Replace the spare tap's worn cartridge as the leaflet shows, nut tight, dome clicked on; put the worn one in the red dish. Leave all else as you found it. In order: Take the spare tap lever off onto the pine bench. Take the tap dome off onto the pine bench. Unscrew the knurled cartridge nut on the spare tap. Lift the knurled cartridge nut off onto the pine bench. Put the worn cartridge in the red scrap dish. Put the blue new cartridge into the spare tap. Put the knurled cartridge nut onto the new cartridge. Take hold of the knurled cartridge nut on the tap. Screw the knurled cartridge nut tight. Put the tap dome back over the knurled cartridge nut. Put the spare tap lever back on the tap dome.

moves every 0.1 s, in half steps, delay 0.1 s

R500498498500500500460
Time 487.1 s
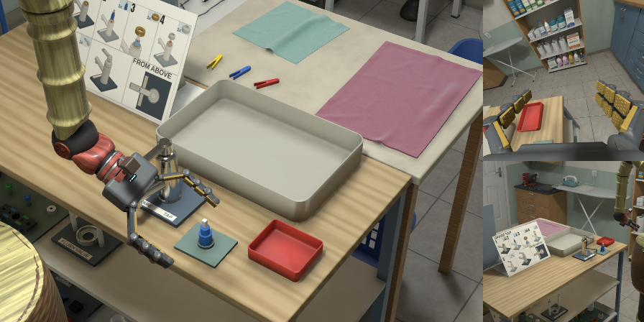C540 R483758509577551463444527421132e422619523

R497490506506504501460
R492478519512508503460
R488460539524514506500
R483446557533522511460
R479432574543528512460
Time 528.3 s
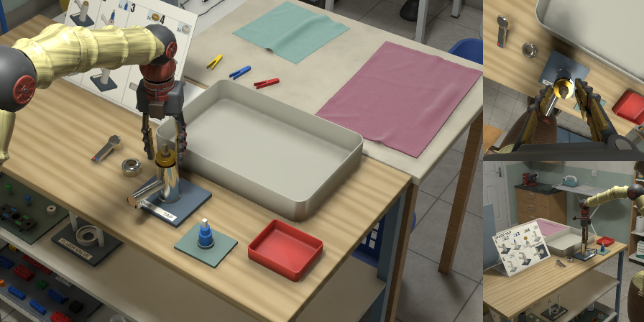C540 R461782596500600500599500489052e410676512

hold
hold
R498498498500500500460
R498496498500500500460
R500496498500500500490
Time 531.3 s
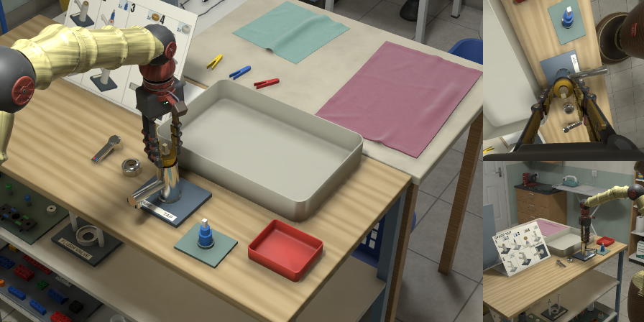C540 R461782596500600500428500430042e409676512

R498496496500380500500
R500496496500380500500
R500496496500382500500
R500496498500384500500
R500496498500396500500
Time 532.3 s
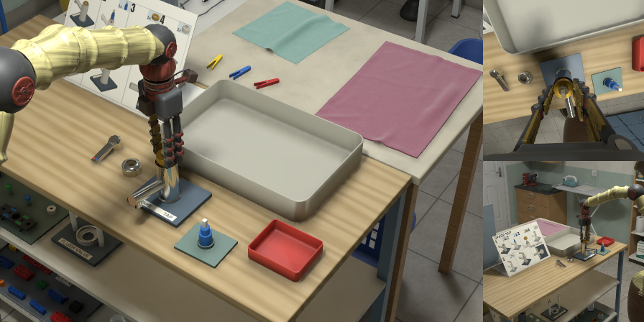C540 R461782596500600500568500427042e410676512

R500496498500500500510
hold
hold
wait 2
R498498496
R498498496500506500500
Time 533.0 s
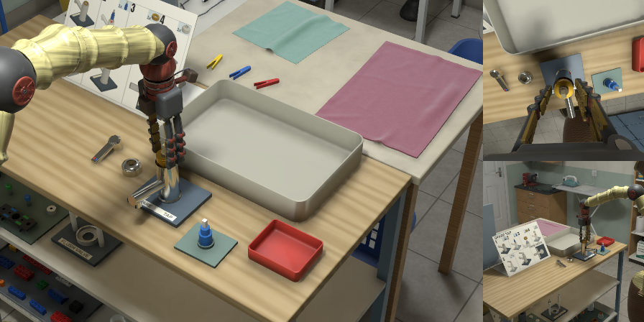C540 R461782596500600500568500427052e410676512

R500498496500534500500
R500496496500566500500
R500496496500594500500
R498496498500608500500
R500496498500616500500
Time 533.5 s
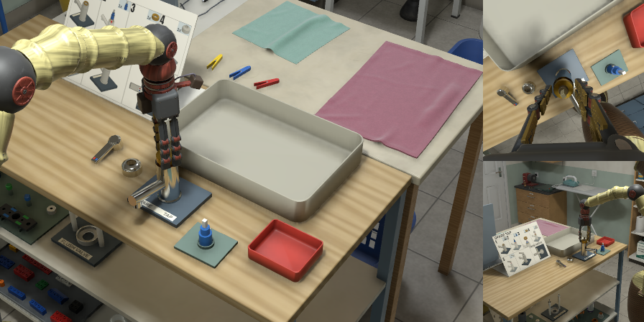C540 R461782596500600500535500406052e410676512

R500496498500618500500
R500496496500620500500
R500496496500620500500
R500496498500618500500
R500496498498618500500
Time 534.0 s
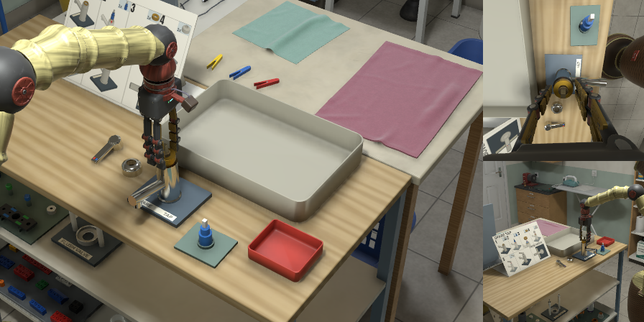C540 R461782596500600500437500422052e410676511

R498498498498618500500
R500498498500618500500
R500496496500618500500
R500494496500620500500
R500496498500620500500
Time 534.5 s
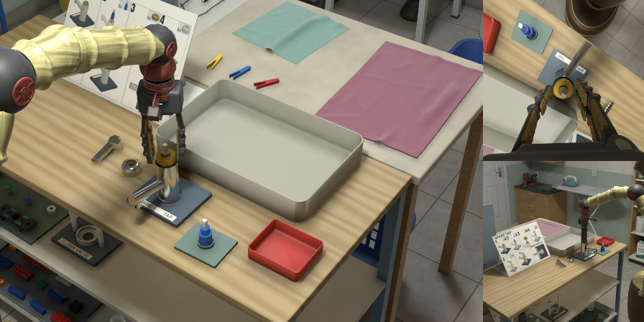C540 R461782596500600500401500514052e410676512

R498498498500618500500
R498496498500618500500
R500496496500618500500
R500496496500620500500
R500496496500620500500
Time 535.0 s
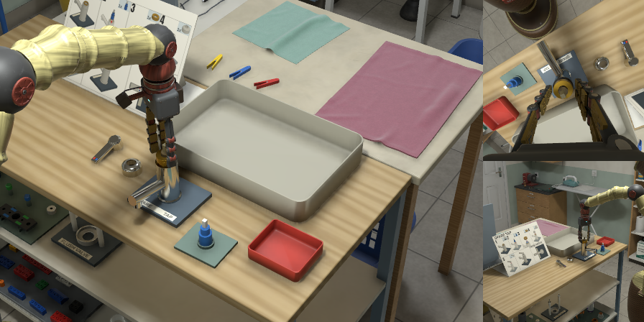C540 R461782596500600500462500593052e409676512

R500496498500618500500
R500496498500618500500
R498498498500618500500
R498496496500618500500
R498496496500618500500
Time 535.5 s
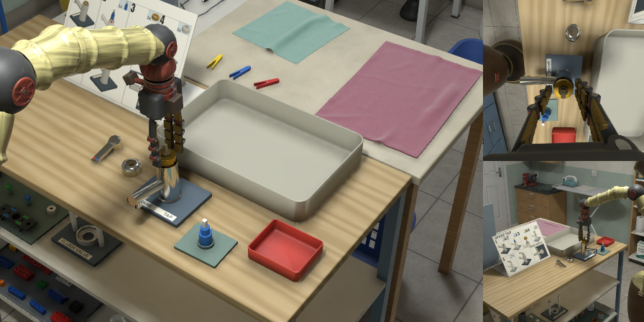C540 R461782596500600500569500573052e409676512

R500496496500616500500
R500498498500606500500
R500498498500588500500
R500496498500552500500
R500496498500520500500
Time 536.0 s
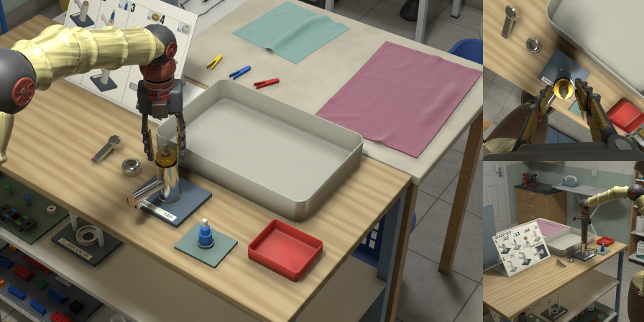C540 R461782596500600500600500497052e410676512

hold
R498498496500500500460
R498496496500500500460
R498496496500500500460
R500496498
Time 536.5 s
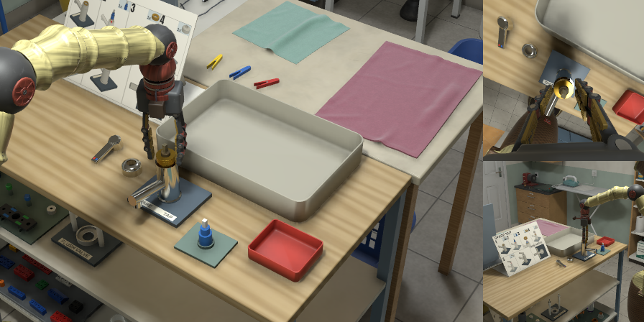C540 R461782596500600500599500488052e410676512

Re505494509
R500496498500498500460
R500496496500498500460
R500498496500500500490
R500498496500500500490
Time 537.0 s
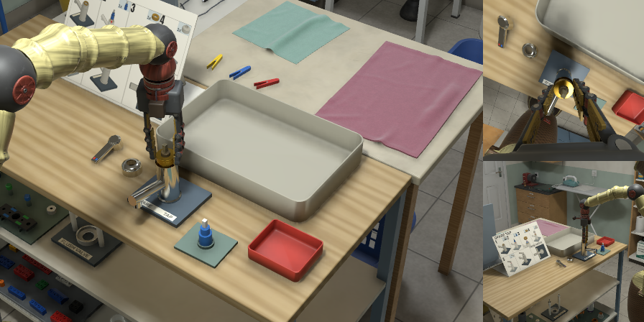C540 R461782596500600500599500489043e410676512

R500498496500500500490
R500498498500496500500
R498498498500470500500
R498496498502438500500
R500496498502410500500
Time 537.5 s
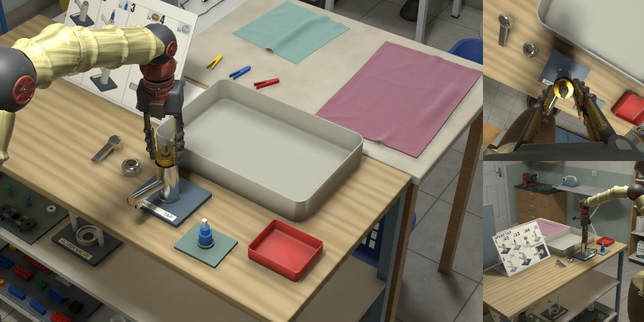C540 R461782596500600500600500496042e410676512

R500496496502394500500
R500496498500388500500
R500496498500386500500
R500496498500386500500
R500496498502386500500
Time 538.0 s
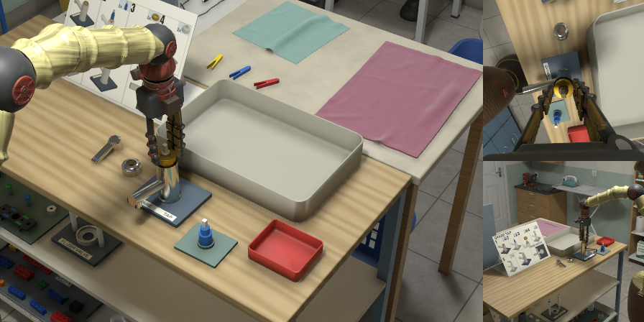C540 R461782596500600500566500575042e410676512

R500496498502386502500
R500496498500386502500
R498496498500386500500
R498496498502386500500
R498496498502384500500
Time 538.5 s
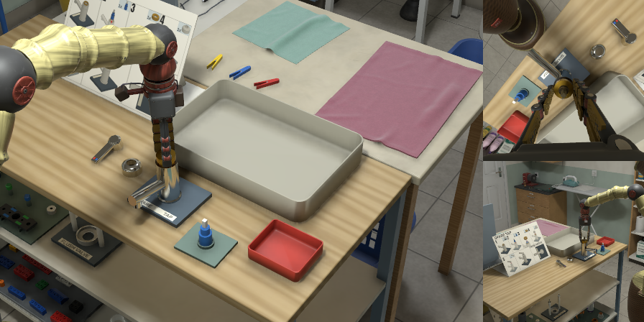C540 R461782596500600500472500596042e410676512

R498496498500384500500
R498496498500386500500
R498496498500386502500
R498496498500386502500
R498496498502386502500
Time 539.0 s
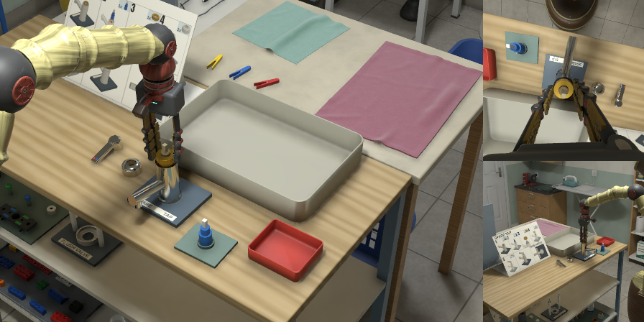C540 R461781596500600500404500528042e410676512

R498496498502386502500
R498496498502388502500
R498496498500400500500
R498496498500414502500
R498496496500434502500
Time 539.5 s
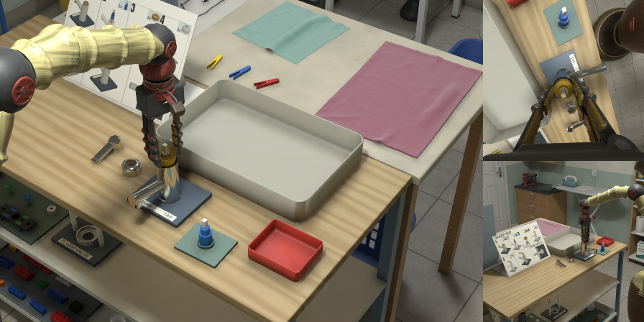C540 R461781596501600500422500437042e409676512

R498494496500452500500
R498492496500466500500
R498492498500476500500
hold
R500494496502496500500
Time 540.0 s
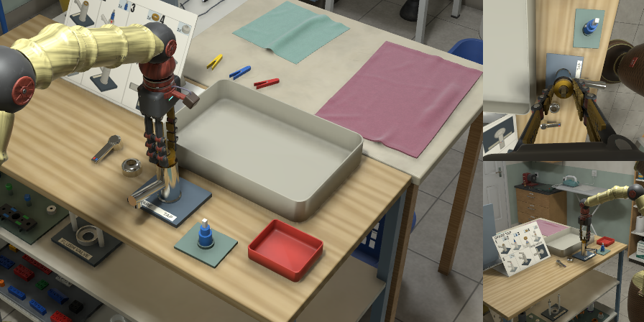C540 R461781596500600499454500411042e409676512

hold
R500496496
hold
R500494498
R500480498
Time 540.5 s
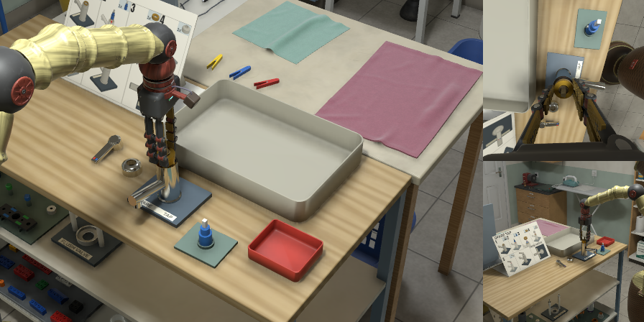C540 R461781596500600500456500410042e409675511

R500466498500502500500
R500454496500508500500
R496448498500516500500
R484440501500526500500
R463444505500532500500
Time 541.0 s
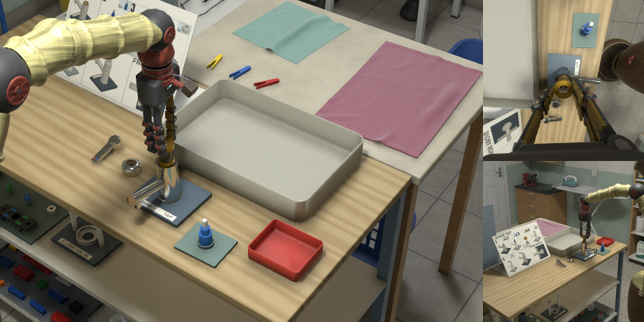C540 R460772596500600500449500414042e408674510

R433464510500536500500
R408490514500538500500
R398512515500538500500
R406530514500538502500
R423556511500536502500
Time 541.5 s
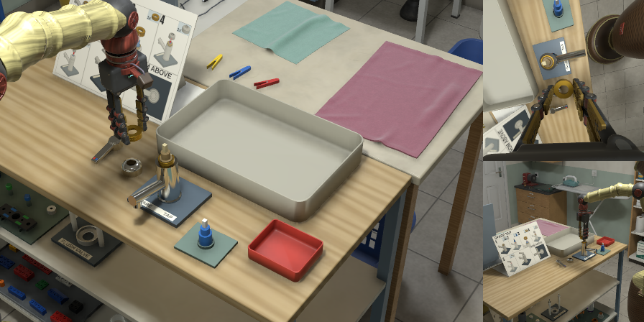C540 R439769600501600500422501437042e399671506

R439580508500534502500
R447594507500534502500
R451596506502532502500
R451596506502532500500
R455596504502532500500
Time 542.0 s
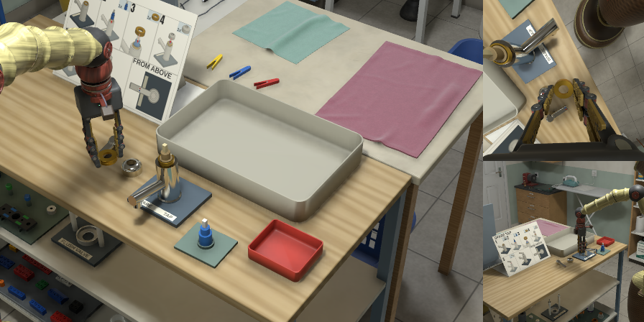C540 R426790602500600499408500460042e397674511

R466592501502532500500
R480582498502528500500
R492562497502522500500
R498540498500514500500
R502522498
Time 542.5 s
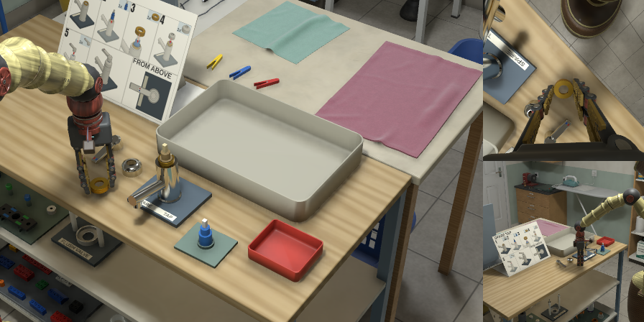C540 R420811603500600500401500483042e397679520

R500514498
hold
hold
R500498496502500500513
Re505496514
hold
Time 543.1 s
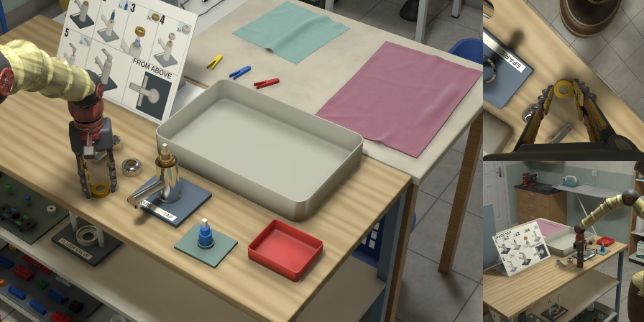C540 R420813603500600500401500484042e398681522

hold
hold
hold
hold
hold
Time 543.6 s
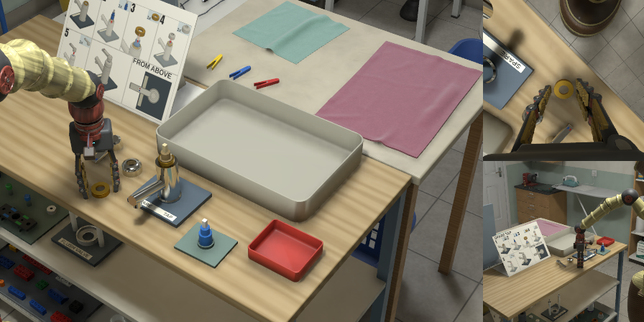C540 R420814603500600500401500484055e398680522

R500480498500502500500
R500458498502506500500
R504428498508510499500
R511410495512514497471
R523400492516522495500
